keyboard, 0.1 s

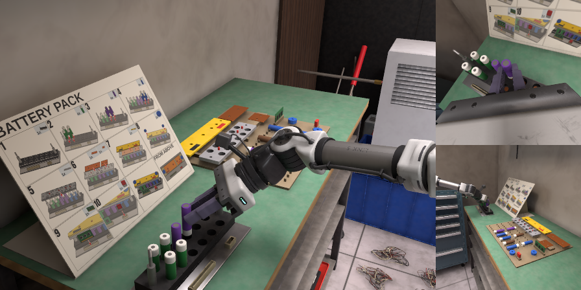R -49 477 653, -82 57 -9, -11 0 99, 17. Base. Camera 557, 0 45 89, 100 0 0

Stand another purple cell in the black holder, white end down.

> f2 x8
